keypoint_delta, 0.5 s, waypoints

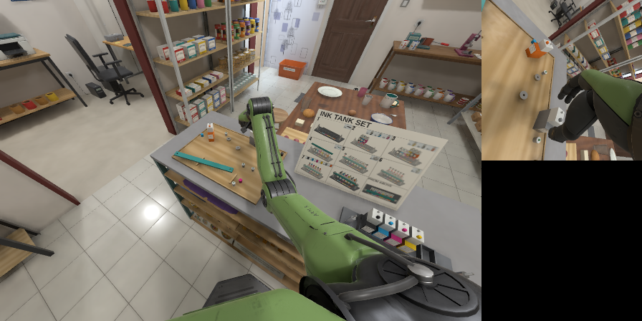R 45 465 599, 29 93 23, -59 -2 81, 57, tips 15 11 124, 24 83 125, 6 84 125, -10 40 66. Base. Camera 622, 0 75 66, 100 0 0

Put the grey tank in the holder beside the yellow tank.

R512541554534480534514483529t500500500i500500500m500500500r500500500 B500500500
